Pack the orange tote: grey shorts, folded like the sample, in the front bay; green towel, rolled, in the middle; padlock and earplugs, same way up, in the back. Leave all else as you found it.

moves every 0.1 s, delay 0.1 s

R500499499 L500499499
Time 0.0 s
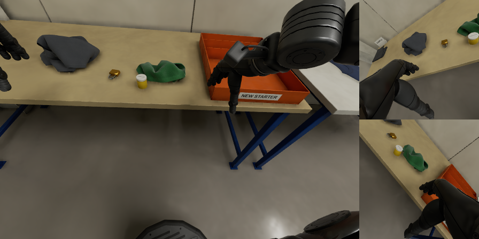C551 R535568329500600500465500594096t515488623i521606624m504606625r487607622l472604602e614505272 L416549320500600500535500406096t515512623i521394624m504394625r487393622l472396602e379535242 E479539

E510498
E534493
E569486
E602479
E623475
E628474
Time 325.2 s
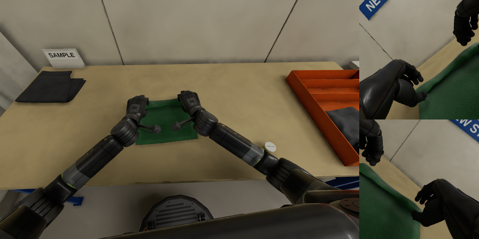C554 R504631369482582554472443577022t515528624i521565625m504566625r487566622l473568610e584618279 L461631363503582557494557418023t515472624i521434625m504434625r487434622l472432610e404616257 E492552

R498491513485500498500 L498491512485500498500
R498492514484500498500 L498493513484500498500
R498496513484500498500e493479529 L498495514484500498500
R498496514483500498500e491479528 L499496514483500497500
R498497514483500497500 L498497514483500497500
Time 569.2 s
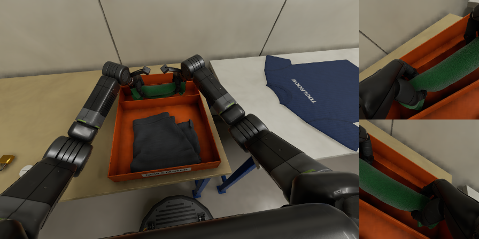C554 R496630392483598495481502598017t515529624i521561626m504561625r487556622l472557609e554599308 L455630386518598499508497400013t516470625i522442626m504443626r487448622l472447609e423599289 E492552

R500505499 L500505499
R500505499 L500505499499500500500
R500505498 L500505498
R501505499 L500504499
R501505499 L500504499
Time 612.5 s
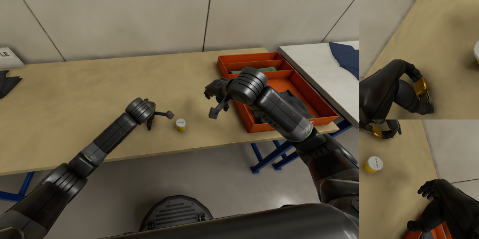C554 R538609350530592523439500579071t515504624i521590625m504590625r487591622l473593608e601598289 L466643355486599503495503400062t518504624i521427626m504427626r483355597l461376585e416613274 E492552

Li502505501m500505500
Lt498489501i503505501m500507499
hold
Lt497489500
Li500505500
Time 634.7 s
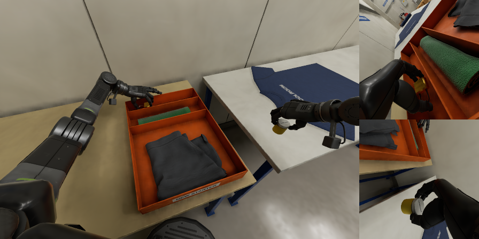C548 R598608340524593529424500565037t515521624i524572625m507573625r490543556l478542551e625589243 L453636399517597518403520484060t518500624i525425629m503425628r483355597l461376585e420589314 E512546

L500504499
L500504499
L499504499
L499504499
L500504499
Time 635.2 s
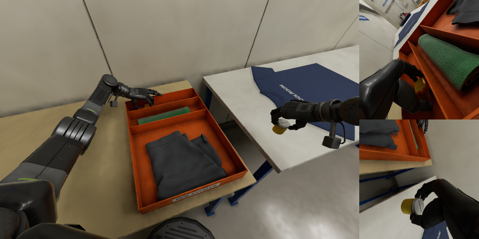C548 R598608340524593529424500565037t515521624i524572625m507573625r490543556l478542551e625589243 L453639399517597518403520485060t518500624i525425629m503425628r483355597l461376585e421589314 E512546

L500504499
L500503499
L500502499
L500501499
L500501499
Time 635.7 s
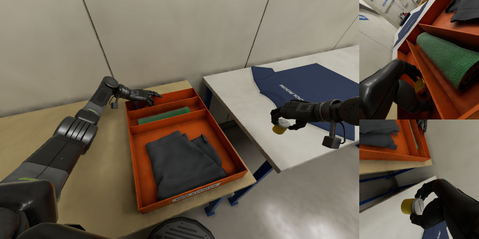C548 R598608340524593529424500565037t515521624i524572625m507573625r490543556l478542551e625589243 L453641399517597518403520484060t518500624i525425629m503425628r483355597l461376585e422589314 E512546

L500501499
L500501499
hold
L500501498
Li499507500
L500498499i498507500
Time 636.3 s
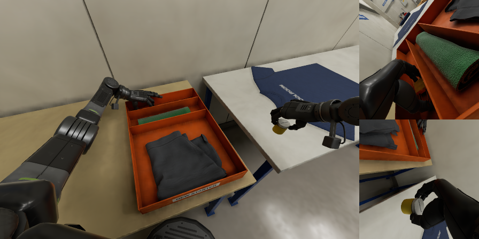C548 R598608340524593529424500565037t515521624i524572625m507573625r490543556l478542551e625589243 L453642399517597518403520484060t518500624i525425629m503425628r483355597l461376585e423589315 E512546

hold
hold
L499498499
hold
hold
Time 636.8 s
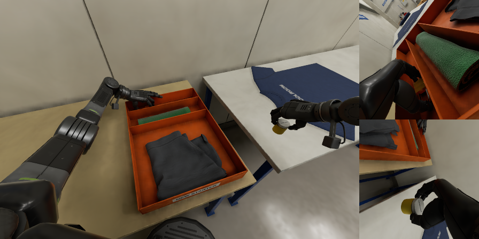C548 R598608340524593529424500565037t515521624i524572625m507573625r490543556l478542551e625589243 L453642399517597518403520484060t517500624i524425629m503425628r483355597l461376585e423589314 E512546

Lt498501500i500495500m500496500
Lt497510499i500492500m500492500
Lt497507500i498495500m501494499
L500499499t498507499i498495499m501495498
Li498495499m500495498
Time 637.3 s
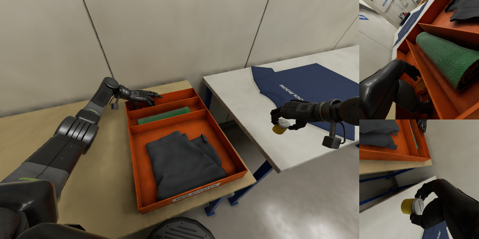C548 R598608340524593529424500565037t515521624i524572625m507573625r490543556l478542551e625589243 L453642399517597518403520484074t515507624i523419629m503419628r483355597l461376585e423589315 E512546

Lt500499500m500496499
Lt501498500i500495499
Lt501497501i500495499
Li500495499
Lt501500500
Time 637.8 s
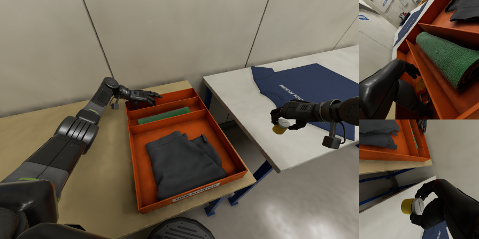C548 R598608340524593529424500565037t515521624i524572625m507573625r490543556l478542551e625589243 L453642399517597518403520484079t514507624i521412628m504414626r483355597l461376585e423589315 E512546

Lt501505499i500498499
Lt501506498
Lt502505498
L500498498t500502499i500502499
L499495498t499497501
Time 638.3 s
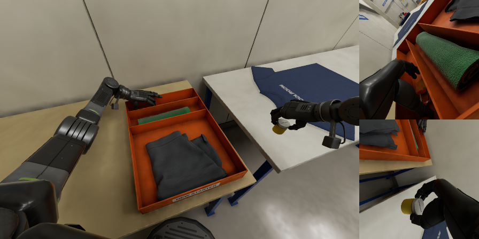C548 R598608340524593529424500565037t515521624i524572625m507573625r490543556l478542551e625589243 L453642399517597518403520484085t516512623i521409627m504414626r483355597l461376585e423589315 E512546

L499491499t499495502i500502500
L499487499t499496501i500504499m500500499
L500485499
L499484499
L499483499
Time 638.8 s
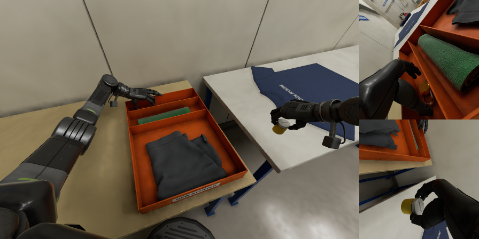C548 R598608340524593529424500565037t515521624i524572625m507573625r490543556l478542551e625589243 L453638399517597518403520484079t515508624i521414625m504415625r483355597l461376585e421589314 E512546

L499482499t500499500
L500482499
L500482499t500498500
L500482498t500498501
L500481497t500498501
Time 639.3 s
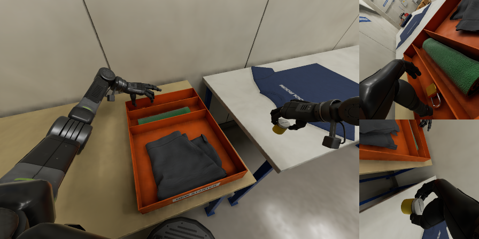C548 R598608340524593529424500565037t515521624i524572625m507573625r490543556l478542551e625589243 L453630399517597518403520484077t515507624i521415625m504414625r483355597l461376585e418588314 E512546

L500484494
L500488490
L499492486
L499495483
L500497483
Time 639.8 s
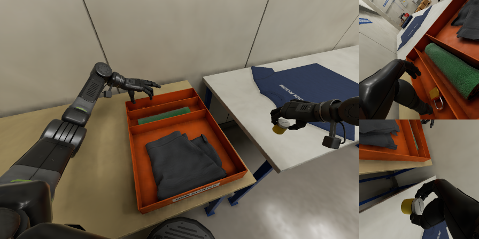C548 R598608340524593529424500565037t515521624i524572625m507573625r490543556l478542551e625589243 L453623396517597519403520484075t515505625i521415625m504414625r483355597l461376585e414589311 E512546

L500497484
L501497487
L501498489
L501499493
hold
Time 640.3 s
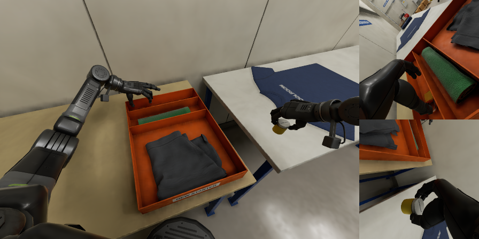C548 R598608340524593529424500565037t515521624i524572625m507573625r490543556l478542551e625589243 L453622389517597519403520484075t515504625i521415625m504414625r483355597l461376585e408594305 E512546

hold
hold
R506500501500499500500 L501495499500499500500
R513501503500498500500 L504490499499498500500
R521501506500497500500 L506485498498496501500
R527502507500496500500 L508482497497494501500
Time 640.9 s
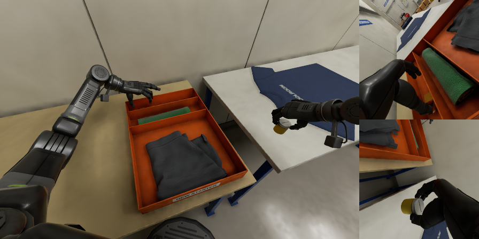C548 R601608340524593529423500564037t515521624i524572625m507573625r490543556l478542551e625589243 L454621388517597518403520483075t515504625i521415625m504414625r483355597l461376585e408594305 E512546

R532503509500495500500 L507480494497492501500
R534504510500495500500 L507480490497490500500
R534503510500495500500 L505483485497487499500e484501488
R534503510501495499500 L503486480497485498500
R530502508501496499500t501507499i499496499m500496500 L500490475497484498500
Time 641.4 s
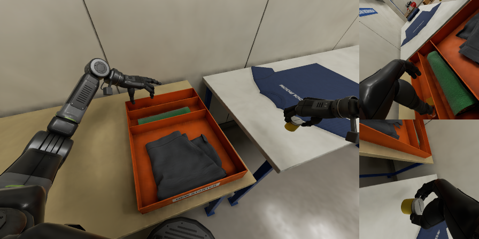C548 R616610345521593530418500557037t515521624i524572625m507573625r490543556l478542551e625587246 L457612385513598515407518467075t515504625i521415625m504414625r483355597l461376585e404593303 E512546

R527502507500497500500 L498492472497483498500
R523502506500498500500 L496493470497483498500
R520502505 L495494470497484498500
R517501504500499499500 L495496470497484498500
R513500503 L495497472497486498500
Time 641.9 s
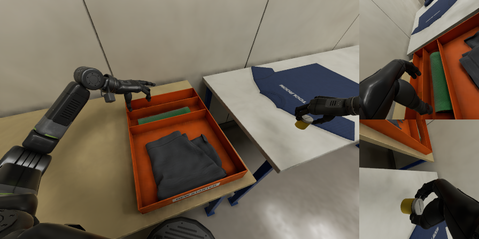C548 R630612350519593532415500553037t516520624i524572625m507573626r490543556l478542551e623585253 L456608371512598514421518441075t515504625i521415625m504414625r483355597l461376585e392595291 E512546

R509499503 L495498477498489498500
R506499501 L496499483498492499500
R503499500 L497500490
hold
L499499499500500500500
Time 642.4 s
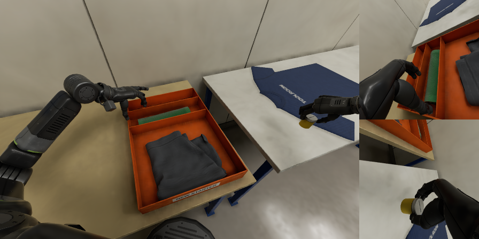C548 R635612351520593532415500552037t516520624i524572625m507573626r490543556l478542551e623583256 L454608361512598513434517427075t515504625i521415625m504414625r483355597l461376585e386594283 E512546

hold
Rt499508499i500497500
R500498499
hold
B500500505
B500500515
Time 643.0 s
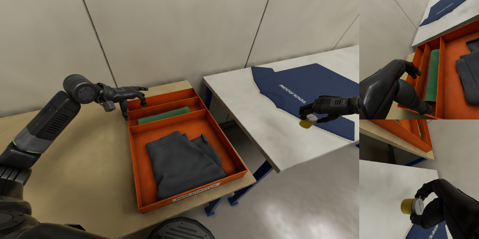C548 R635612351520593532415500552037t515520624i524572626m507573626r490543556l478542551e623583256 L454608361512598513434517427075t515504625i521415625m504414625r483355597l461376585e385594283 E512546

B500500527
B500500538
B500500548
B500500556
B500500564
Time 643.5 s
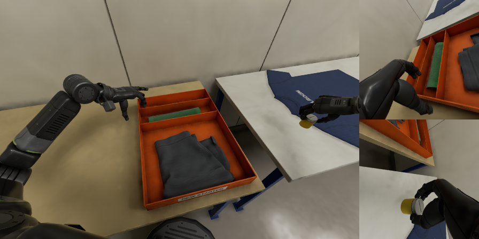C548 R635612351520593532415500552037t515520624i524572626m507573626r490543556l478542551e623583256 L454608361511599513434517427075t515504625i521415625m504414625r483355597l461376585e385594283 E512546

B500500570
B500500577
B500500580
B500500582
B500500583
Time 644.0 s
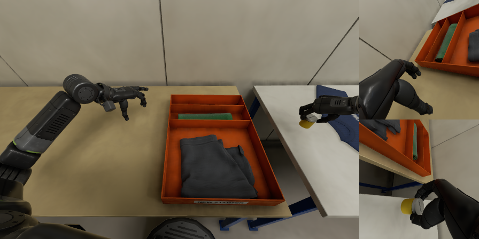C548 R635612351520593532415500552037t515520624i524572626m507573626r490543556l478542551e623583256 L454608361512598513434517427075t515504625i521415625m504414625r483355597l461376585e385594283 E512546

B500500581
Rt501507499m499495498 B500500578
B500500575
B500500569
B500500561
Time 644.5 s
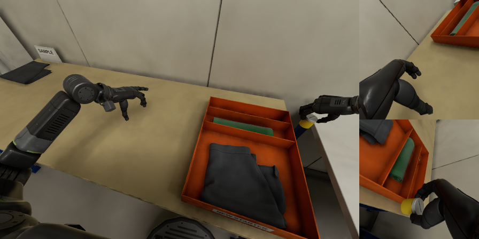C548 R635612351520593532415500552037t515520624i524572626m506573625r490543556l478542551e623583256 L454608361512598513434517427075t515504625i521415625m504414625r483355597l461376585e385594283 E512546

B500500553
B500500544
B500500534
B500500523
B500500512
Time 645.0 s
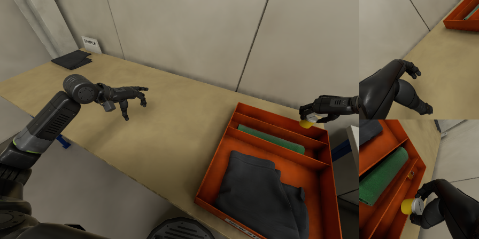C548 R635612351520593532415500552037t515520624i524572626m506573625r490543556l478542551e623583256 L454608361512598513434517427075t515504625i521415625m504414625r483355597l461376585e385594283 E512546

R500499499
hold
hold
hold
hold
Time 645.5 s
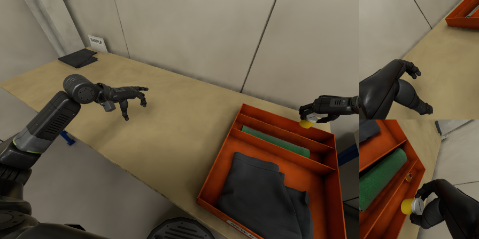C548 R635612351520593532415500552037t515520624i524572626m506573625r490543556l478542551e623583256 L454608361511598513434517427075t515504625i521415625m504414625r483355597l461376585e385594283 E512546

E490500
E465500
Rt499508499m501496499 E432500
E401500
E384500
E384500
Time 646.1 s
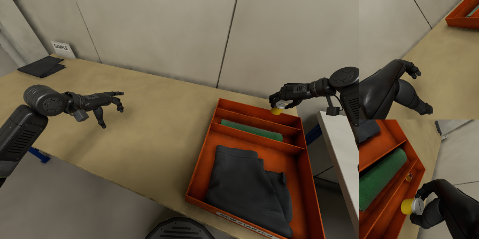C548 R605612378512593535405500532037t515520625i524572626m506573625r490543556l478542551e614583282 L426608348508598515451517414075t515504625i521415625m504414625r483355597l461376585e377594256 E499546

E402500
E436500
hold
hold
hold
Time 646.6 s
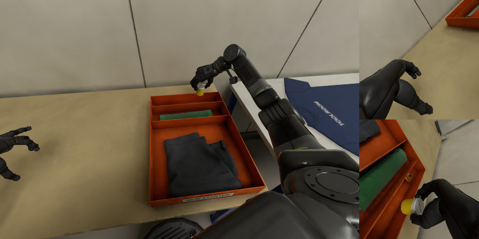C548 R528613409495593537401500487037t515520625i524572626m507573625r490543556l478542551e578583328 L381608302501598517495517402075t515504625i521415625m504414625r483355597l461376585e378594199 E473546

hold
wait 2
R500502500t501508499i499497499
R500506500
R500510500
R500513501
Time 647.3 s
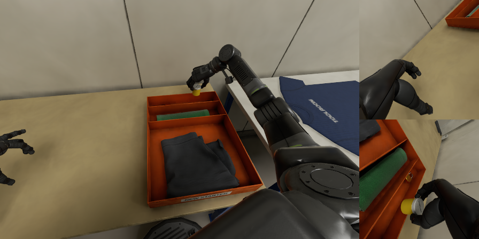C548 R525614410495593537401500485037t515520625i524571625m507573625r490543556l478542551e577584329 L380608301501598517496517402075t515504625i521415625m504414625r483355597l461376585e378594197 E472546

R500515501
R499517500
R500518499
R500519499
R501517499
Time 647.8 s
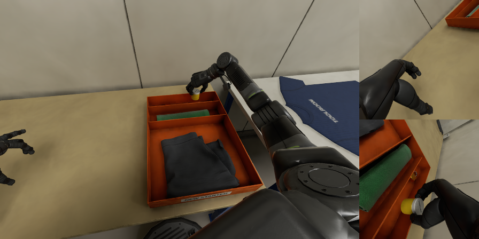C548 R525622410495593537401500485037t515520625i523572625m507573625r490543556l478542551e575587328 L380608301501598517496517402075t515504625i521415625m504414625r483355597l461376585e378594197 E472546

R500518499
R500517499
R500515499
R501511499
R500508499
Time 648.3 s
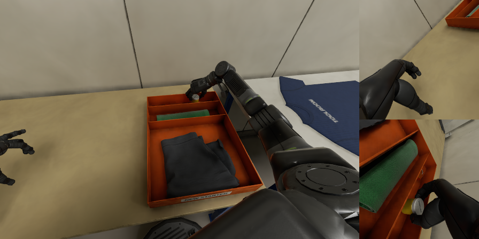C548 R525632410495593537401500485037t515520625i523572625m507573625r490543556l478542551e574590327 L380608301501598517496517402075t515504625i521415625m504414625r483355597l461376585e378594197 E472546

R500504499
hold
hold
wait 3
R500497500
hold
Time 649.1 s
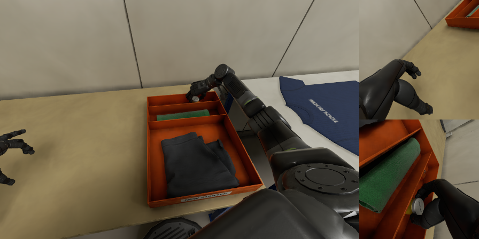C548 R525634410495593537401500485037t515520625i523572625m507573625r490543556l478542551e574591327 L380608301501598517496517402075t515504625i521415625m504414625r483355597l461376585e378594197 E472546

hold
hold
R500500499
R500503499
R500504499
R500504499
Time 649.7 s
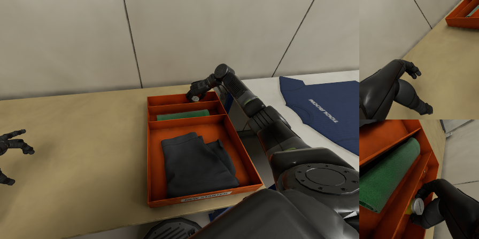C548 R525635411495593537401500485037t515520625i523572625m507573625r490543556l478542551e573591327 L380608301501598517496517402075t515504625i521415625m504414625r483355597l461376585e378594197 E472546

R500502499
R500502499
R500501499
R500501499
hold
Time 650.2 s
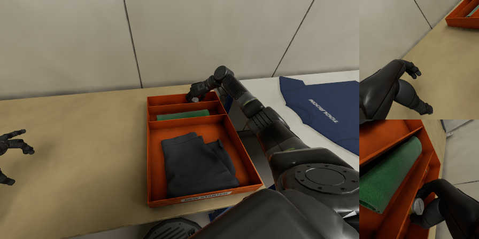C548 R525637411495593537401500485037t515520625i523572625m507573625r490543556l478542551e573591326 L380608301501598517496517402075t515504625i521415625m504414625r483355597l461376585e378594197 E472546

R501501499
R501501499
R500499499t501509498m499496499
Rt502510498i500497499m499495499
Rl501500500
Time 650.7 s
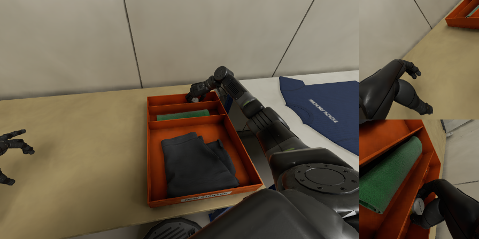C548 R525637411495593537401500485037t515520625i523572625m507573625r490543556l478542551e573592327 L380608301501598517496517402075t515504625i521415625m504414625r483355597l461376585e378594197 E472546

hold
Rt501509499
hold
Rt500508499
Rt500504500i500499500m500498500
R501499499t500500499i500501500m500501500
Rt500499500
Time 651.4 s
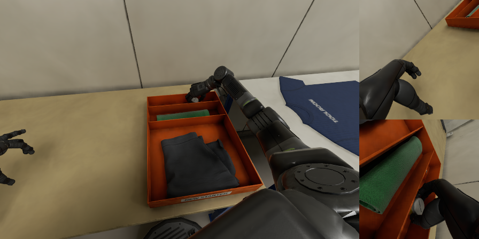C548 R525637410495593537401500485038t515520625i524572625m506574626r490543556l478542551e573591326 L380608301501598517496517402075t515504625i521415625m504414625r483355597l461376585e378594197 E472546

Rt500498500i500502500m500502500
Rt500498500i500502500m500502500
Rt500496500i500504500m500504500
Rt500491500i500510500m500509500r500498503l500498503
Rt500489500i500512500m500511500r500499503l500499503
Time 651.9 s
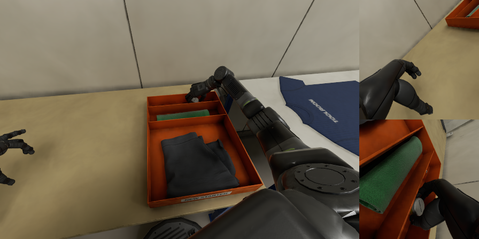C548 R525637410495593537401500485045t515517624i524576625m506578626r490543556l478542551e573592326 L380608301501598517496517402075t515504625i521415625m504414625r483355597l461376585e378594197 E472546

Rr500498507l500499504
Rr500500504
Rr500500504l501498504
Rr500500502
Rr500500502l501499503
Rr500500502l500500502
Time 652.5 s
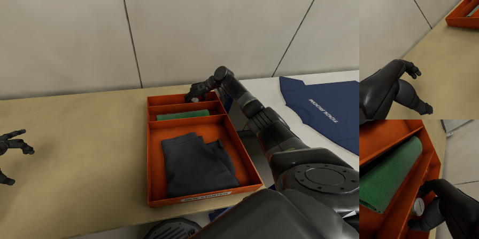C548 R525637410495593537401500485066t515507624i524587625m506587626r490541564l479539558e573592326 L380608301501598517496517402075t515504625i521415625m504414625r483355597l461376585e378594197 E472546

Rr500499501
Rr500499501
Rr500499501
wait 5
R500497499
R500494499
R500491499
R500488499
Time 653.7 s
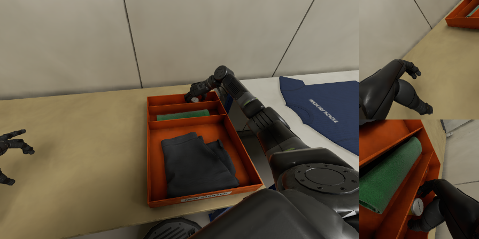C548 R525636410495593537401500485066t515506624i524587625m506587626r490540566l478539560e573591326 L380608301501598517496517402075t515504625i521415625m504414625r483355597l461376585e378594197 E472546

R500485500
R501482500
R501480499
R501478499
R500477499
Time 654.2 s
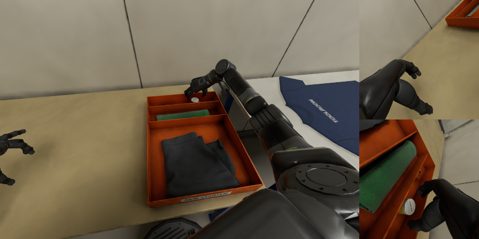C548 R525628410495593537401500485066t515506624i524587625m506587626r490540566l478539560e574589327 L380608301501598517496517402075t515504625i521415625m504414625r483355597l461376585e378594197 E472546

R500477499
R501479497
R503480495
R504483492
R505486489
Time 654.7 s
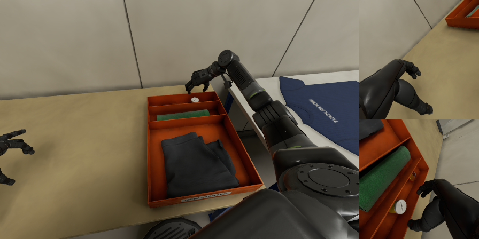C548 R525618409495593537401500485066t515506624i524587625m506587626r490540566l478539560e576586328 L380608301501598517496517402075t515504625i521415625m504414625r483355597l461376585e378594197 E472546

R503491490
hold
hold
hold
hold
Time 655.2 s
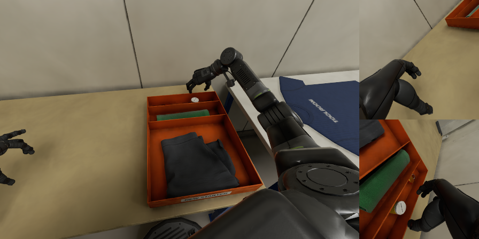C548 R526615407495593537401500485066t515506624i524587625m506587626r490540566l478539560e580586326 L380608301501598517496517402075t515504625i521415625m504414625r483355597l461376585e378594197 E472546

R500495496499502500500t500499500i500501500 L501498498t500496500i500492501m500492501r501509509l502503504
R500491492497505501500t500494500i500507500m500506499 L502497497t500501500i500489501m500487501r504537523l510522519
R499486487495508501500t500488500i500512500m500512499 L502496496t500507499i499486500m500482500r505533521l509516515
R498483483494510502500t500484499i500512501m500516500 L503495496i499489499m500486499r503519511l507511509
R497482480493512503500t500487498i499509500m500514500 L504494495t500507498r502510504l503504503
